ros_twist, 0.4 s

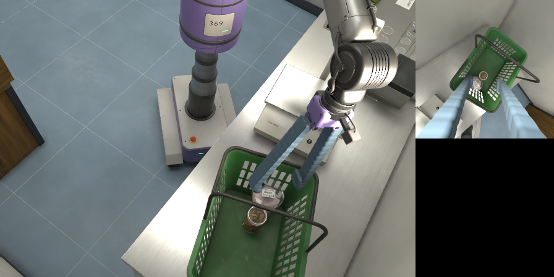R 950 -18 1239, 10 -16 -98, 1 -99 16, 99. Camera 1296 -353 2116, -49 16 -86, 17 98 9

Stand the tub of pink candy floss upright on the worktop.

twist: {linear: {x: -0.029, y: 0.023, z: -0.111}, angular: {x: 0.26, y: 0.10, z: -0.67}}
gripper: {position: 0.119}
